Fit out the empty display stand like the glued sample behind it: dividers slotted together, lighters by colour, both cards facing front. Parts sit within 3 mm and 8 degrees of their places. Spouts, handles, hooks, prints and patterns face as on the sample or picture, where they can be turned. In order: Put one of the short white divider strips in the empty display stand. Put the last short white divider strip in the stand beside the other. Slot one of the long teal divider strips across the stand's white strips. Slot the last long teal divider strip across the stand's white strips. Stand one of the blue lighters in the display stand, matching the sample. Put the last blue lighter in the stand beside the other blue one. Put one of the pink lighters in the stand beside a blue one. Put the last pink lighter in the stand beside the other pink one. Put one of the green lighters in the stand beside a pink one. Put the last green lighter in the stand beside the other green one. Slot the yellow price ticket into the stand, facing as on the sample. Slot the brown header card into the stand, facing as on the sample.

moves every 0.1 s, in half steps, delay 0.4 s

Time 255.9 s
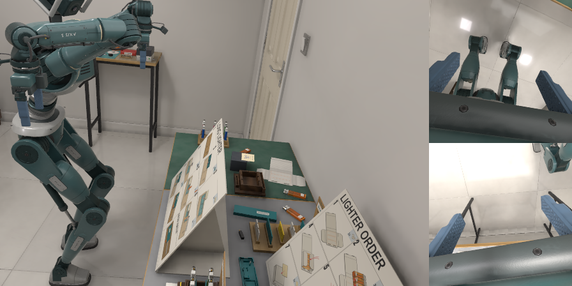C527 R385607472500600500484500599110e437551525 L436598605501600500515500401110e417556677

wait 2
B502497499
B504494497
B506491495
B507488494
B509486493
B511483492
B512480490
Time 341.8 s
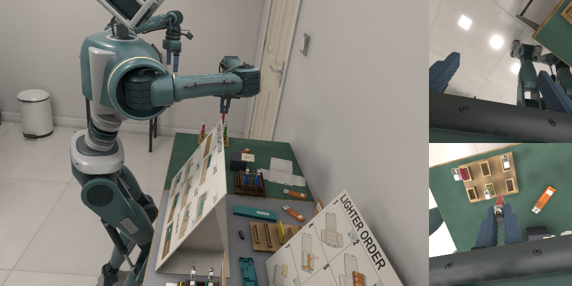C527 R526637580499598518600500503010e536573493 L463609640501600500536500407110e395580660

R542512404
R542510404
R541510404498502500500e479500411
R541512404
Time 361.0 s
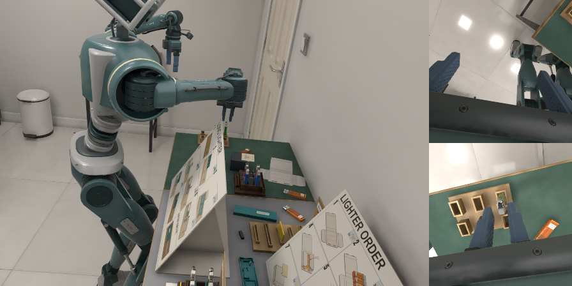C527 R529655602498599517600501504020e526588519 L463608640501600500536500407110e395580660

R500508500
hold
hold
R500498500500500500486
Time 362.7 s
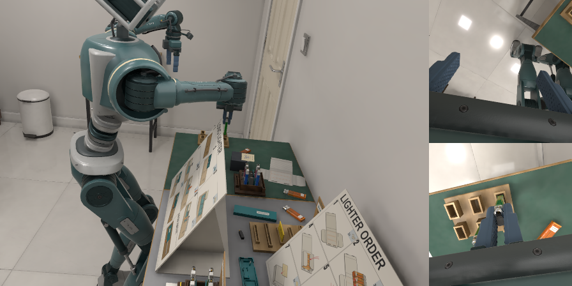C527 R529651600499599517600500504010e527586517 L463608640501600500536500407110e395580660

R532494401
R532498399500502500500
R532500397
R532500399
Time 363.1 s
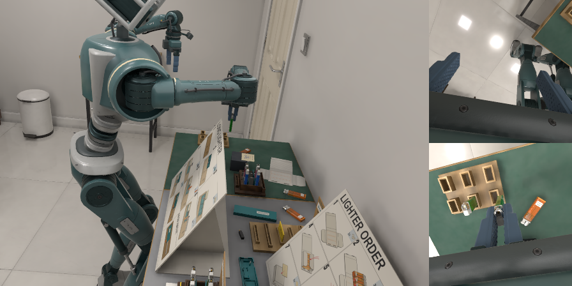C527 R536645581499598517600501504010e535581499 L464608640501600500536500407110e395580660

R532500399e496490404
R534498399
R532498401
R532500401
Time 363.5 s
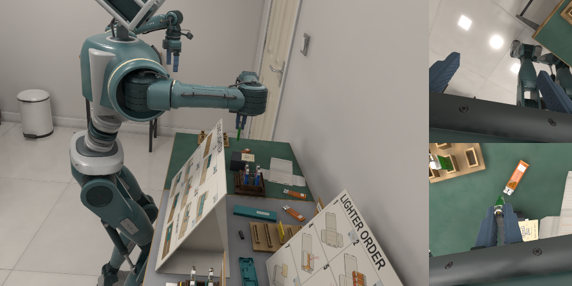C527 R542645562499598518600501503010e537581477 L463608640501600500536500407110e395580660

R532500401498502500500
R531504405
R526516422
R518526444
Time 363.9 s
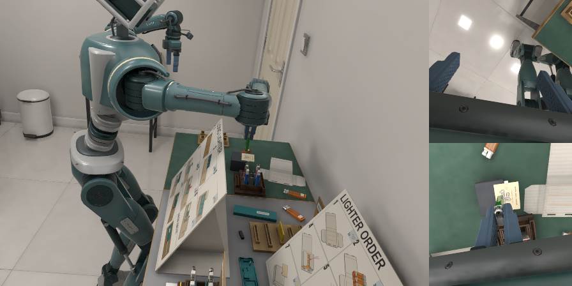C527 R550644537499598518600501503010e534580457 L463608640501600500536500407110e395580660

R510528469
R503522490
R502512500
R500504500
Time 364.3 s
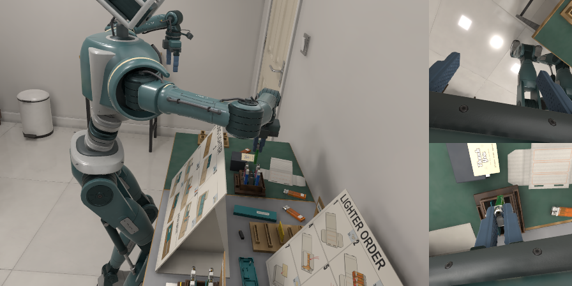C527 R555648522498598517600501502010e528582443 L463608640501600500536500407110e395580660

hold
hold
hold
R500504500
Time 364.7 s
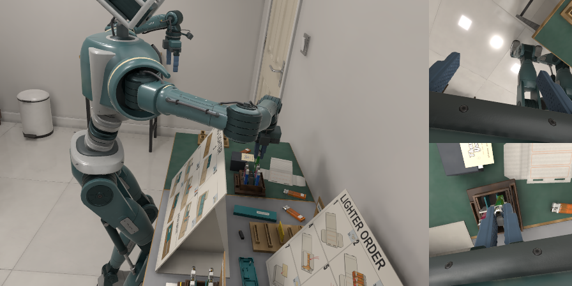C527 R555650521499599517600501502010e528583443 L464608640501600500536500407110e395580660

R502508500
R502510500
R500510500
R500510500
R500510500
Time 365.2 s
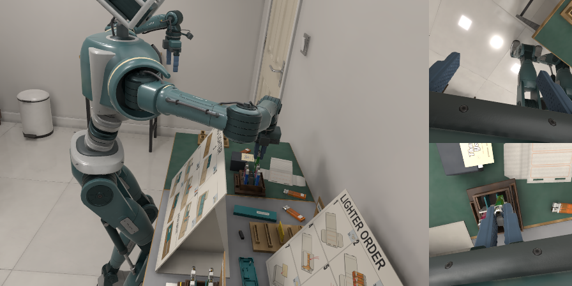C527 R555651521499599517600501502010e528584443 L463608640501600500536500407110e395580660

R500510500
R500510500
R500510500
R500510500
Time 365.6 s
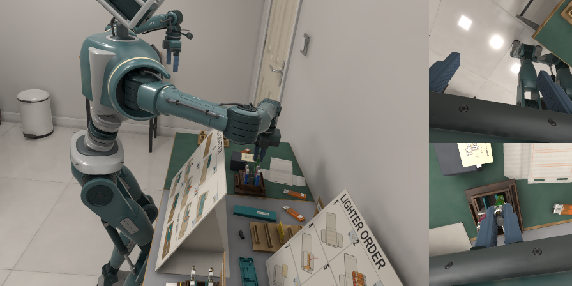C527 R555653521499599517600501502010e528584443 L463608640501600500536500407110e395580660

R500510500
R500510500
R500510500e500498500
R500510500e502494504
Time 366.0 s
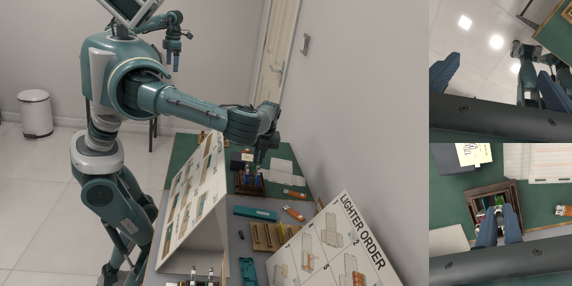C527 R555656521499599517600501502010e528585443 L463608640501600500536500407110e395580660

R500510500e500502500
R500510502e500506500
R500508500
R500510500
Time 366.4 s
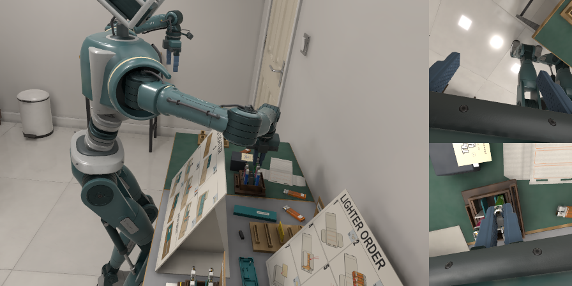C527 R555658521499599517600501502010e529585444 L463608640501600500536500407110e395580660

R500510500
R500508500
hold
R500502500500500500510
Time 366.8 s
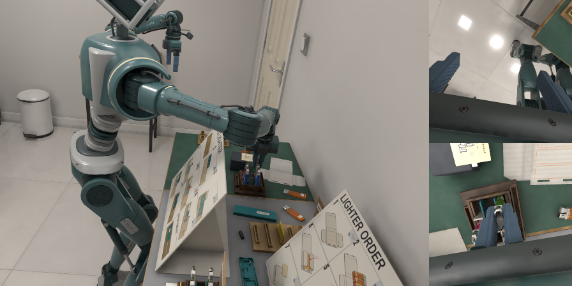C527 R555660521499598517600501502010e529586444 L463608640501600500536500407110e395580660

hold
hold
hold
hold
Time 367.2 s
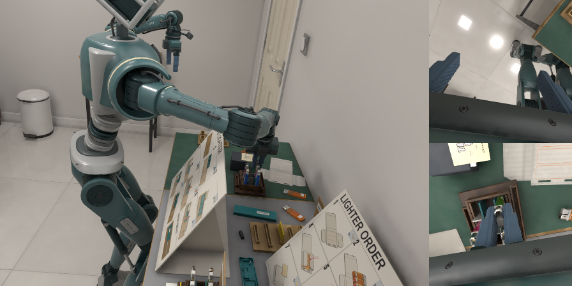C527 R555661521499598517600501502017e529587444 L463608640501600500536500407110e395580660

hold
R500488500
R500474500
R500456500
R498446504
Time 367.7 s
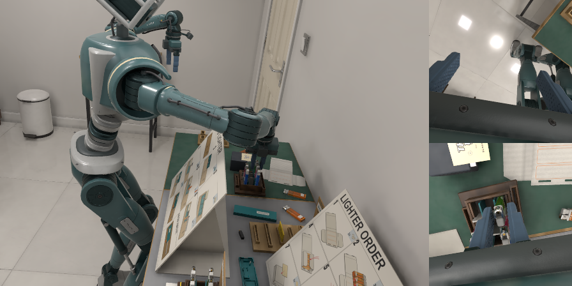C527 R555661521499598517600501502020e529587444 L463608640501600500536500407110e395580660

R488450521498500500500
R477460540496500500500
R465476563496500500500
R456488582494500500500e528486568
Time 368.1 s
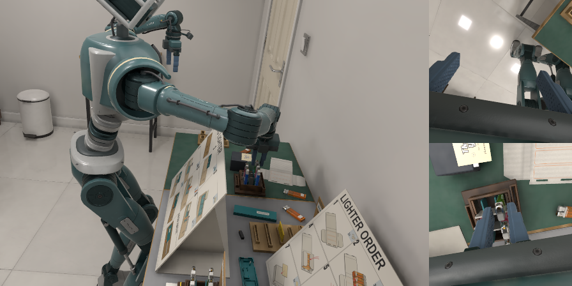C527 R555653521499598517600501502020e528584443 L463608640501600500536500407110e395580660

R453496588494500500500e529488586
R451498588494498500500e523490586
R449498588494498500500
R451496588494500500500
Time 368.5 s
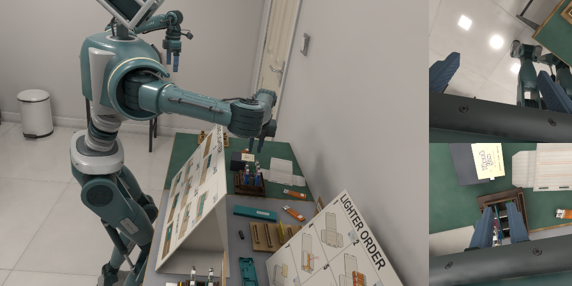C527 R549647532499599515600501502020e533581454 L463608640501600500536500407110e395580660

R451494588494500498500
R451498586494500498500
R451498586494498500500
R451498586496498500500
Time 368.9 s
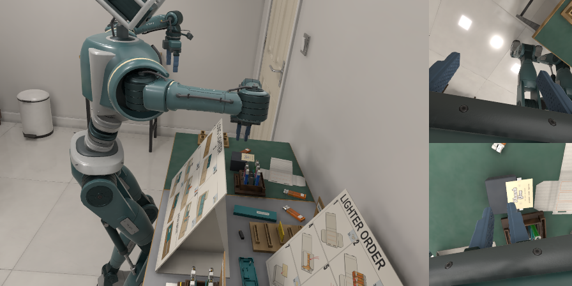C527 R539646551499600509600501503020e537579474 L464608640501600500536500407110e395580660

R451498586496500500500
R454502582494500500500
R461510569
R472518550498500498500
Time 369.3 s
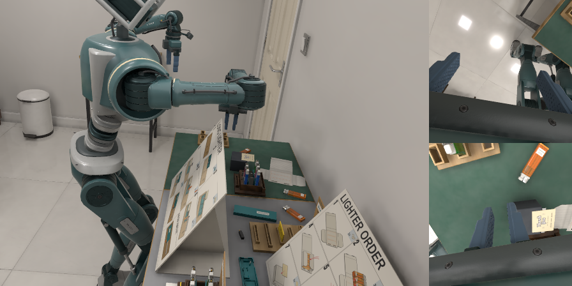C527 R526645573499600504600501504020e535579496 L464608640501600500536500407110e395580660

R484520529498500498500
R493518513
R498512502
hold
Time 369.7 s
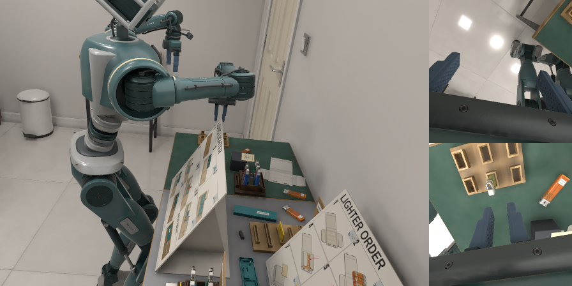C527 R518647588500600500600500503020e529581514 L463608640501600500536500407110e395580660

hold
hold
R502512500
R502526500498498502500
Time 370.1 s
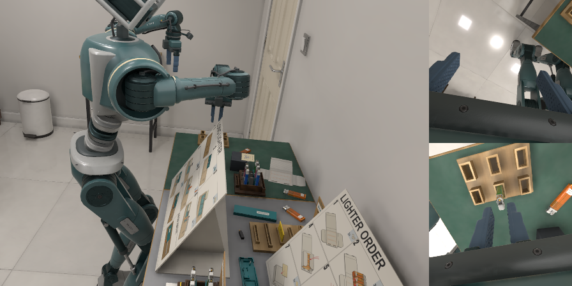C527 R517650589500600500600500504020e528582516 L464608640501600500536500407110e395580660

R500540500
R498544500500500500500
R500538500
R500528500
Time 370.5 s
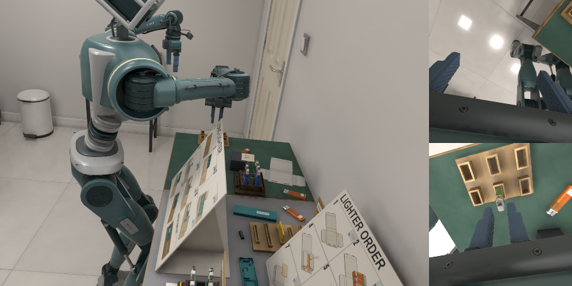C527 R517653589499600499600501504020e528584516 L463608640501600500536500407110e395580660

hold
R500504500
R500500500500500500486
hold
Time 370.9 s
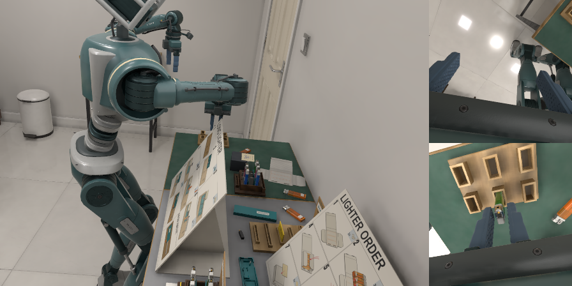C527 R517661589499600499600501504020e527588517 L463608640501600500536500407110e395580660

hold
hold
hold
hold
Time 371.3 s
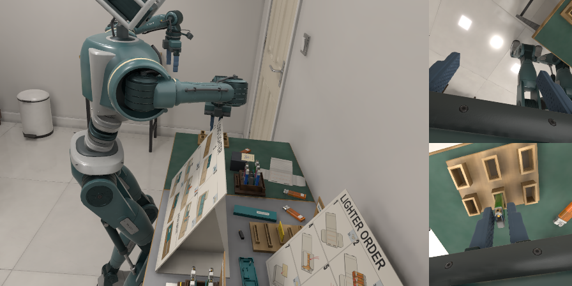C527 R517661589499600499600501504011e527589517 L463608640501600500536500407110e395580660

R500488500500500500504
R500472500
R502452498
R505440490
R513444463
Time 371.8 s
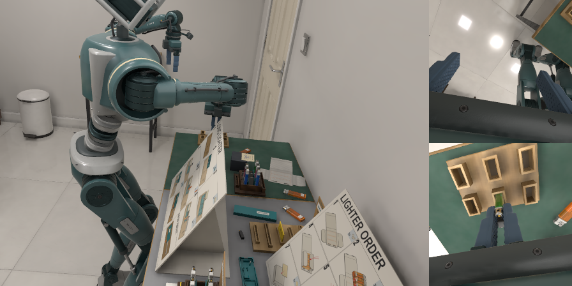C527 R517660589499600499600501504010e527588517 L464608640501600500536500407110e395580660

R527452438500502500500
R535470417
R539484405
R540492402
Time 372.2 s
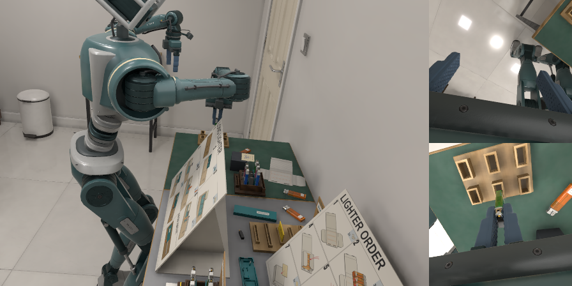C527 R519648584499600499600501504010e530582512 L463608641501600500536500407110e395580660

R540498402e514486405
R540500400
R540498402500502500500
R540498402
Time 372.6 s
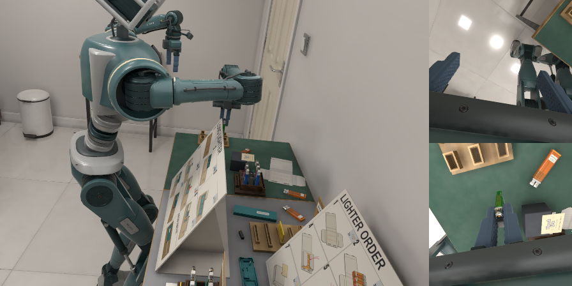C527 R528644563499600499600501504010e536578492 L464608640501600500536500407110e395580660

R540500400
R540502402
R539504407498502500500
R530514425
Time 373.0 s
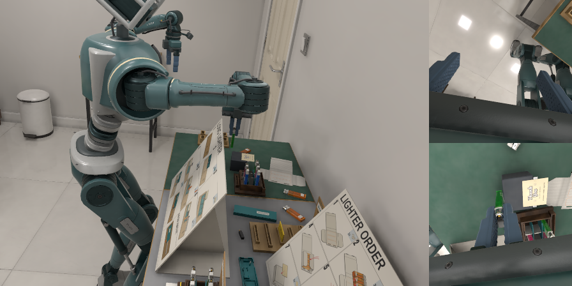C527 R536644544499600500600501503010e536577469 L463608640501600500536500407110e395580660

R522526446
R514528471
R505522490
R500512500
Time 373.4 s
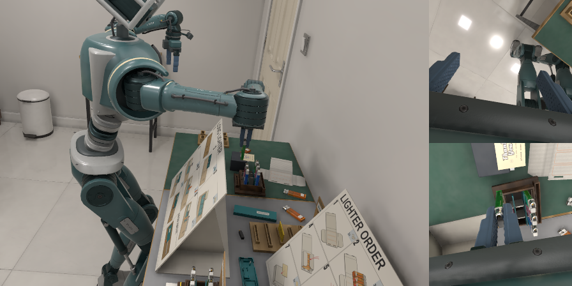C527 R544646523499600499600501502010e532578451 L463608640501600500536500407110e395580660

hold
hold
R500500500
hold
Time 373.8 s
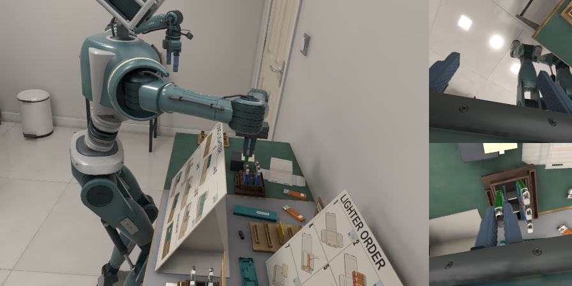C527 R545650521499600499600501502010e531580448 L463608640501600500536500407110e395580660

R502504500
R502508500
R500510500502500500500e500494502
R500510500e500496500
R500508500
R500510500
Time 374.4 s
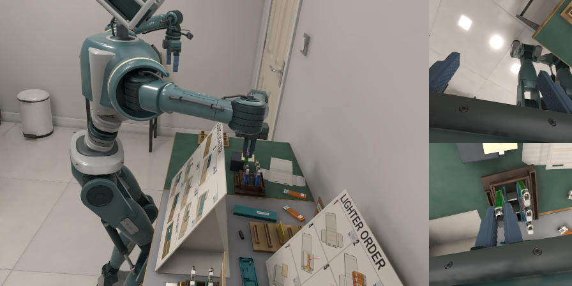C527 R546651521499600499600501502010e531581449 L464608640501600500536500407110e395580660

R500510500
R500510500
R500510500
R500512500
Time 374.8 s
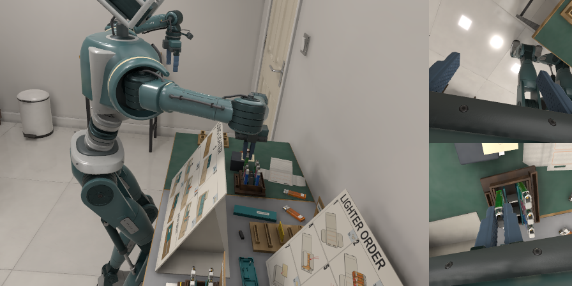C527 R545653521499600500600501502010e531581449 L463608640501600500536500407110e395579660

R500512500
R500510500
R500508500
R500510500
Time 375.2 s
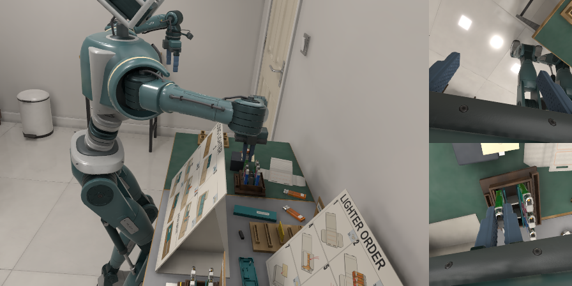C527 R545656521499600500600501502010e531582449 L463608640501600500536500407110e395580660

R500510500
R500510500
R500510500
R500510500
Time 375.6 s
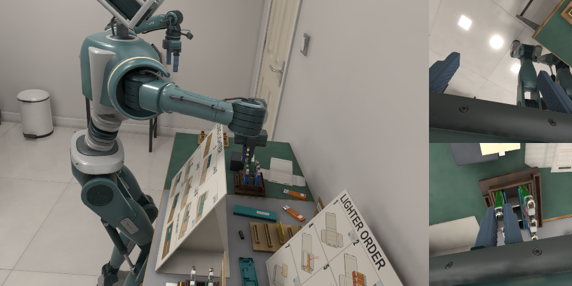C527 R545658521499600500600501502010e531583449 L463608640501600500536500407110e395580660

R500510500
R500508500
R500504500
R500502500500500500510
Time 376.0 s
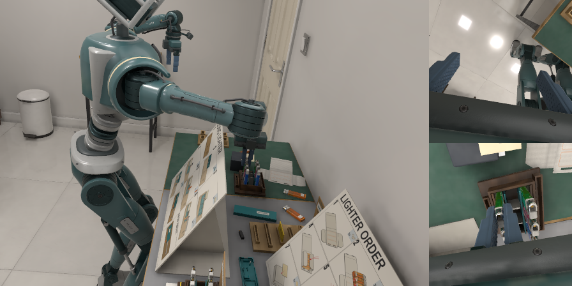C527 R545660521499600500600501502010e531584450 L463608640501600500536500407110e395580660

hold
hold
hold
hold
